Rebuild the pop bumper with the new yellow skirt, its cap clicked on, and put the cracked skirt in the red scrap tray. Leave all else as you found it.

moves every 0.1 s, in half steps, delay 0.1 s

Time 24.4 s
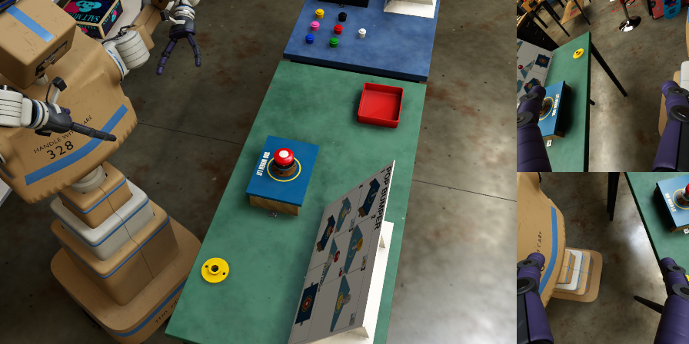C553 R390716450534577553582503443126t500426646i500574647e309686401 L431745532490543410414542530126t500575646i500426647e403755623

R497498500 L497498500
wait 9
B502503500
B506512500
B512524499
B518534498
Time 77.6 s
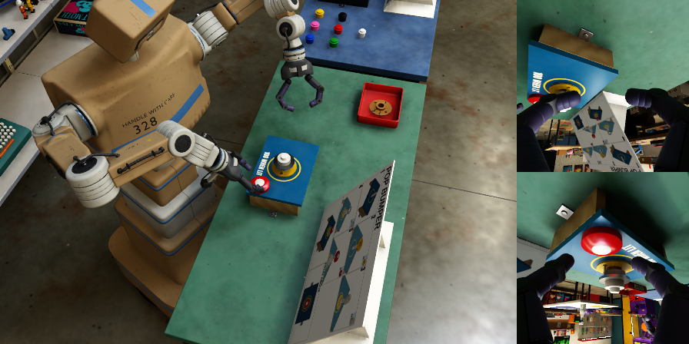C553 R484781456553581524460500591064t500459646i500540646e399720412 L520771510513585448597500523045t500531630i500470631e511714600

R514532503
R508530503
R500520500
R496508498
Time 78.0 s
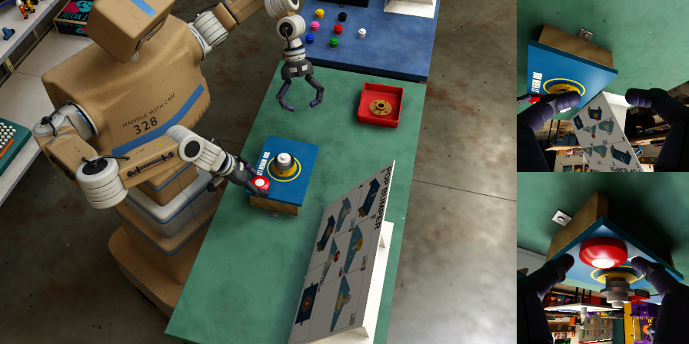C553 R486788456553582523460500592064t500459646i500540646e402724413 L520772510513585449597500523045t500531630i500470631e511714600

hold
R497500500
hold
Rt500505500i500495500
hold
Rt500505500
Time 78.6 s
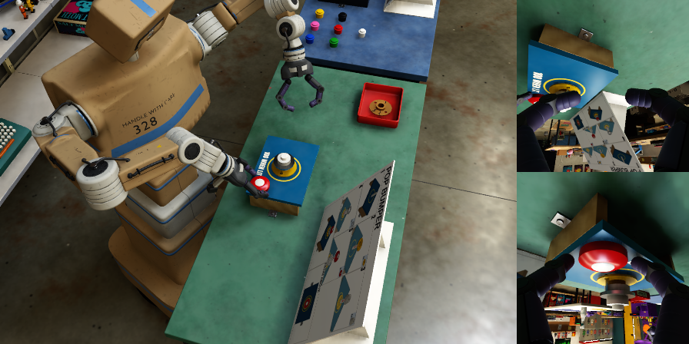C553 R486788456553582523460500592063t500460646i500540646e402724413 L520771510513585448597500523045t500531630i500470631e511714600

Rt500505500i500495500
Ri500495500
Rt500505500i500495500
Rt500505500i500495500
Rt500501500i500499500
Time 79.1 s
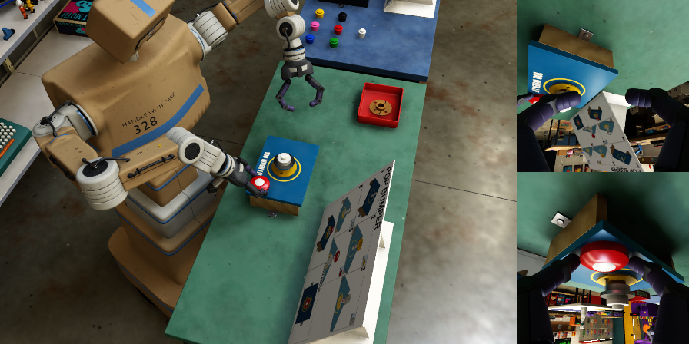C553 R486788456553582523460500592052t500467646i500536646e402724413 L520771510513585448597500523045t500531630i500470631e511714600

Rt500509498i500486498
Rt500519495i500472493
R497498500t500526492i500462487
R497486500
R497470500t500526491i500462486
R497442500
R503422506
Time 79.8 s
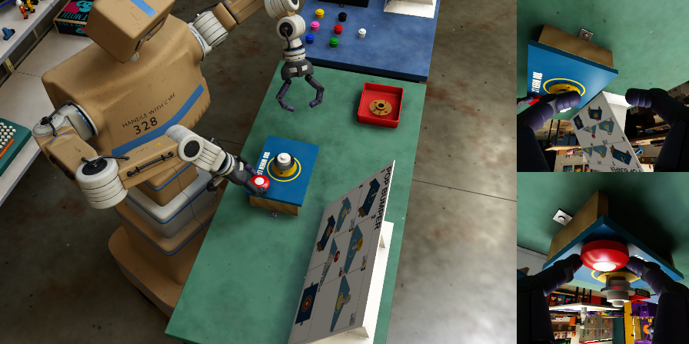C553 R486784456553582523461500592048t500469646i500534646e401721414 L520771510513585449597500523045t500531630i500470631e511714600

R525428526500510500500
R552452550500520500500e550464571
R566476562500524500500e562476587
R563494562499524499500
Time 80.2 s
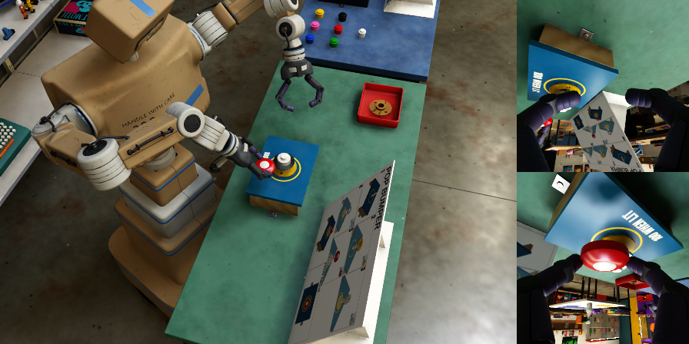C553 R492772462554582519467500594048t500470646i500534646e406714422 L520771510513585449597500524045t500531630i500470631e511715600

R546504547499518499500
R526506525500508497500
R510504510
hold
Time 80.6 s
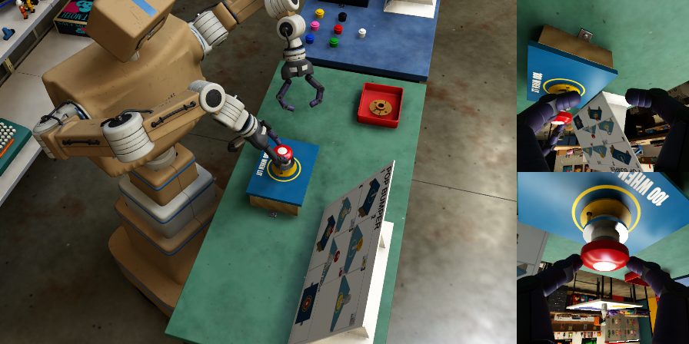C553 R503772471556582512479500598048t500470646i500534646e416713437 L520771510513585448597500523045t500531630i500470631e511714600

hold
hold
R499502499501500501500
R500508497
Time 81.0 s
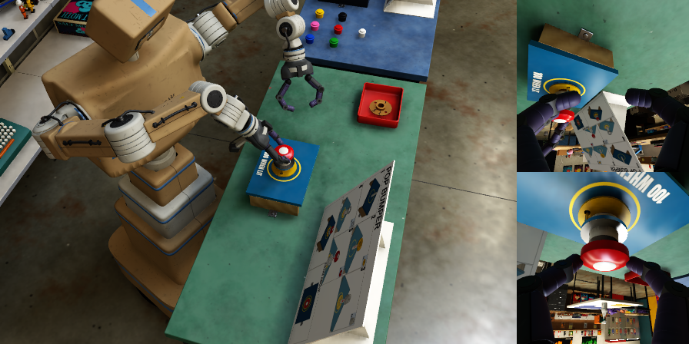C553 R504773472557582512479500598048t500470646i500534646e416714437 L520771510513585448597500523045t500531630i500470631e511714600

R499512499503500500500
R497514500
R496514501
R497514500
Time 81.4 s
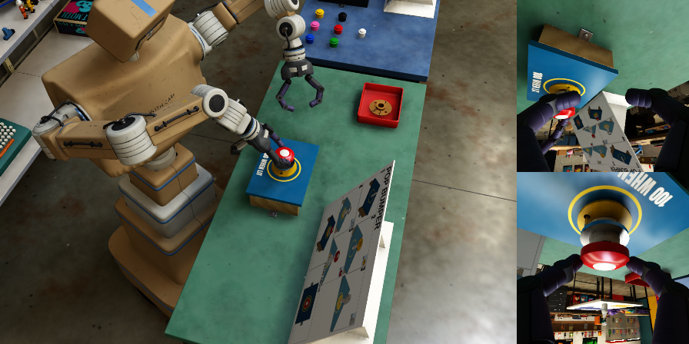C553 R504775471556582513479499598048t500470646i500534646e417715436 L520771510513585448597500523045t500531630i500470631e511714600

R499516501
R499516501
R499516501
R499514501
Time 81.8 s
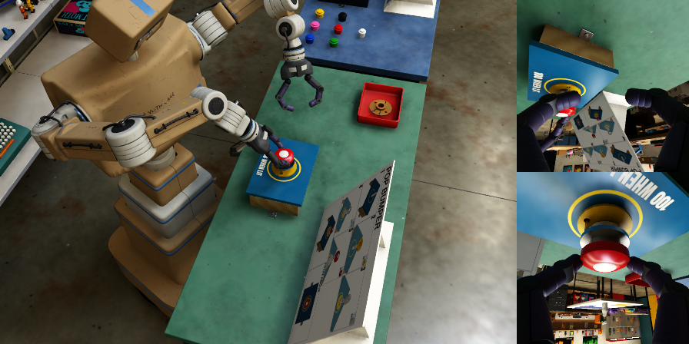C553 R504776471557581513479499598048t500470645i500534646e417716436 L520771510513585448597500523045t500531630i500470631e511714600

R499508501
R499502501
R499496501
R499490501
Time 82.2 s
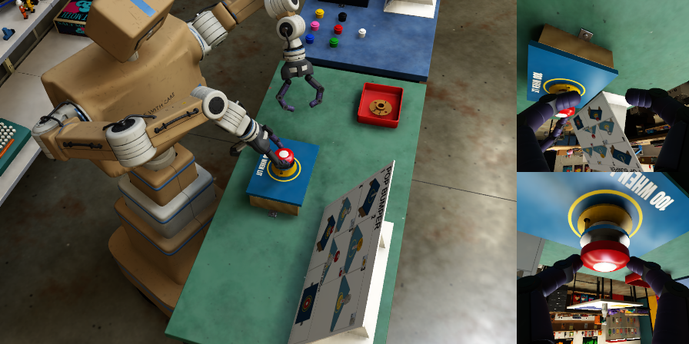C553 R504776471556582513479499598048t500470645i500534646e417716436 L520772510513585449597500524045t500531630i500470631e511714600

hold
hold
hold
hold
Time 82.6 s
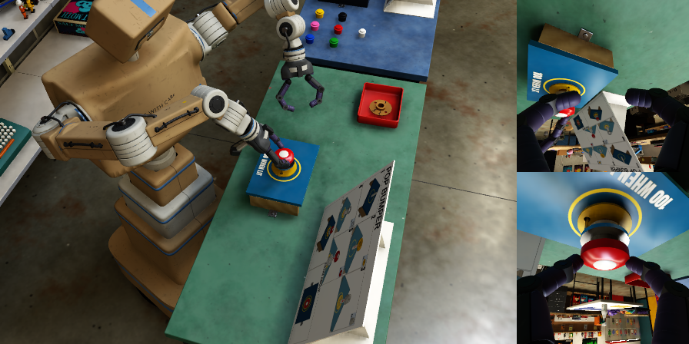C553 R504775471556582513479498598046t500470645i500533646e417716436 L520771510513585448597500523045t500531630i500470631e511714600

R497500500t500508498i500485496
Rt500495501i500505501
R496498498t500493501i500507501
R496496498t500491501i500509501
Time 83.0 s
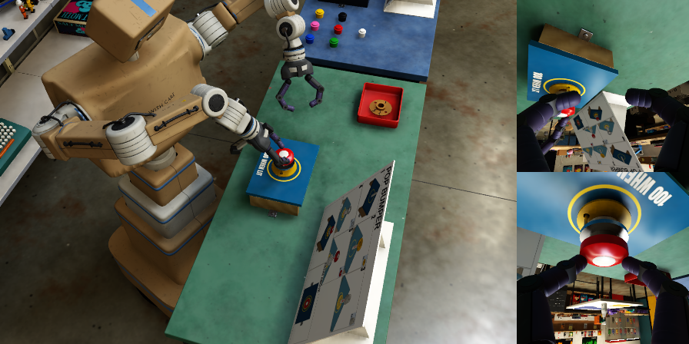C553 R504775472556582513479499598040t500473644i500530646e417715436 L520771510513585448597500523045t500531630i500470631e511714600

R493488498t500484501i500514500
R486476499t500480501i500516500
R465470494
R441468489
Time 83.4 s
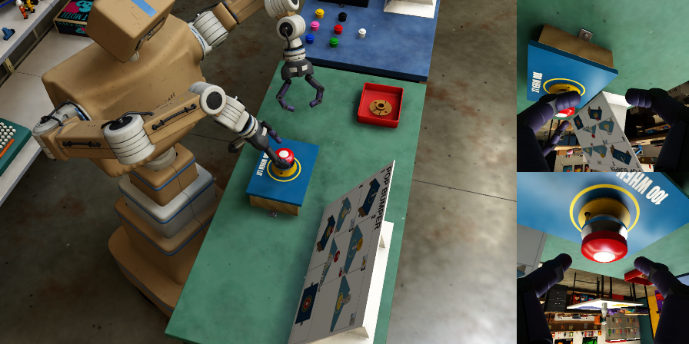C553 R502772471556582513479499598077t500453646i500546647e416714436 L520771510513585448597500523045t500531630i500470631e511714600

R419474483t500498500
R405480480e445480444
R399484479497500500500
R399484482
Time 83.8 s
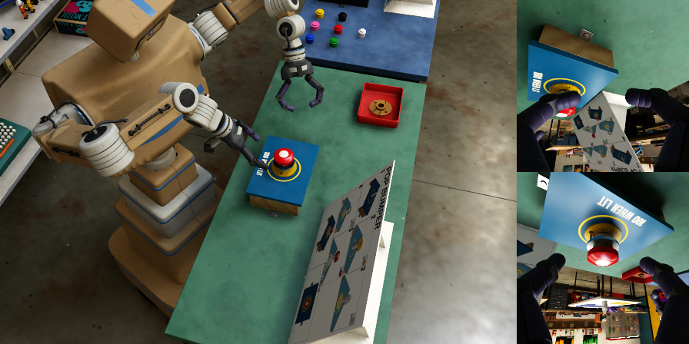C553 R483766467557581512479500598084t500449646i500550646e403709422 L520771510513585448597500523045t500531630i500470631e511714600

R409486484
R420488484
R442492488
R463494493
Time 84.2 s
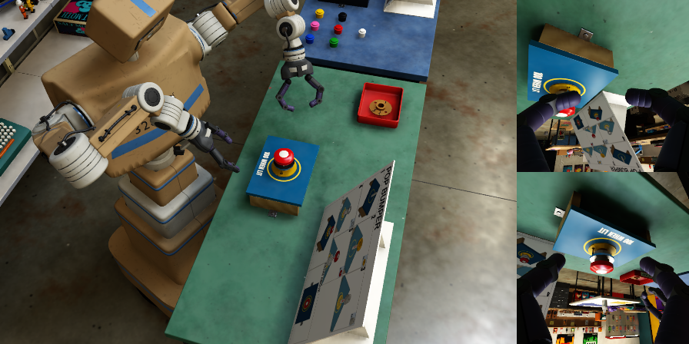C553 R467764464557581512479500598084t500449646i500550646e392707415 L520771510513585448597500523045t500531630i500470631e511715600

R482496498
R492498500
hold
hold
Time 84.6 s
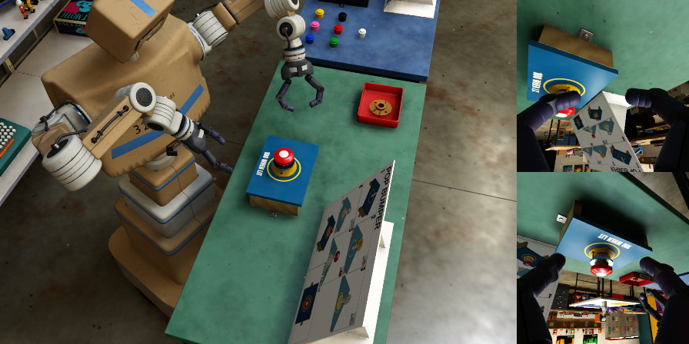C553 R465764463557582512479500598084t500449646i500550646e391707414 L520771510513585448597500524045t500531630i500470631e511715600

hold
hold
hold
hold
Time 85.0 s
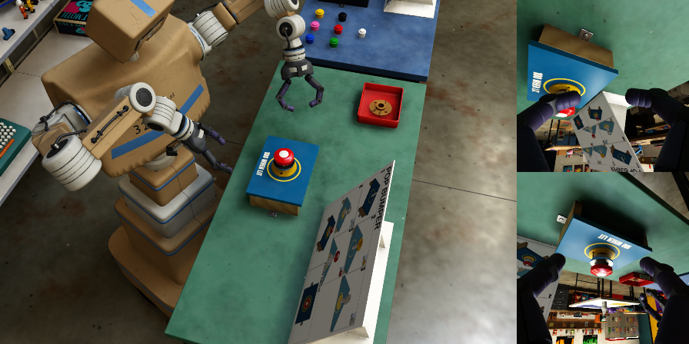C553 R465764463556582512479500598084t500449646i500550646e391707414 L520771510513585448597500523045t500531630i500470631e511714600

hold
hold
hold
hold
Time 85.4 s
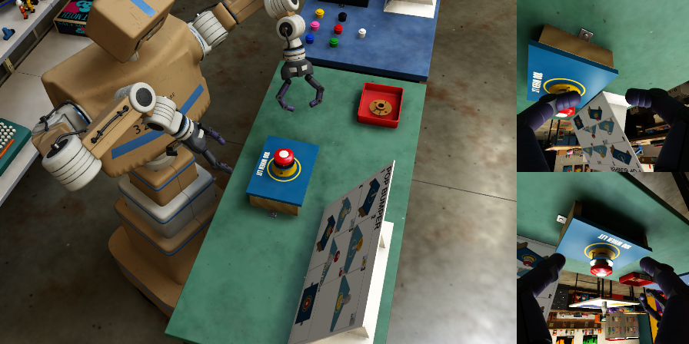C553 R465764463556582512479500598084t500449646i500550646e391707414 L520771510513585448597500523045t500531630i500470631e511714600

done
